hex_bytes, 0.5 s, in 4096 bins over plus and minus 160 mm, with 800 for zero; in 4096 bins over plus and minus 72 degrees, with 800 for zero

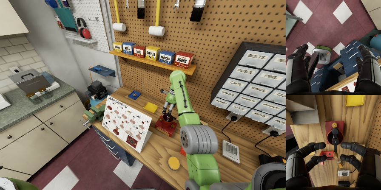R 192 533 455, 0 100 0, 57 0 82, 34, tips 18 -25 131, 18 25 131, -18 25 131, -18 -25 131. L -672 552 35, 0 100 0, -19 0 98, 126, tips 18 74 147, 18 -74 147, -18 -74 147, -18 74 147. Base. Head -2 42. Camera 803, 0 66 75, 100 0 0

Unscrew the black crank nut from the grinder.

7328259E97FC7FE911BA38008008008008008008008008008008008008047FF802800800800000800800800800800800800800800800800800800800800800800
